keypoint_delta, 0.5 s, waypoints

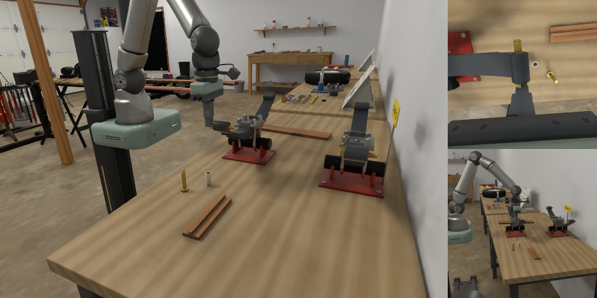R -51 226 787, -1 100 0, -44 0 -90, 0. Base. Camera 1216, -1 37 93, 100 3 0

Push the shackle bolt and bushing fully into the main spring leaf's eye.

R501469496502500499502500499 B500501500
